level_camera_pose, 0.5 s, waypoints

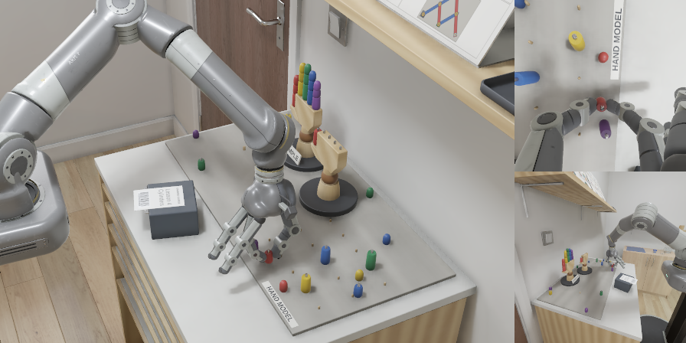R 26 1074 1183, 1 98 -19, -91 -7 -41, 11, tips 0 -16 175, 30 116 164, 0 18 177, -30 116 164. Base. Camera 1127, 0 59 81, 100 0 0
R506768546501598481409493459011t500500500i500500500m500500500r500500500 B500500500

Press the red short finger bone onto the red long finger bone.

R514746566500598481409493459001t500526486i500485510m500460478r500485510 B501500500
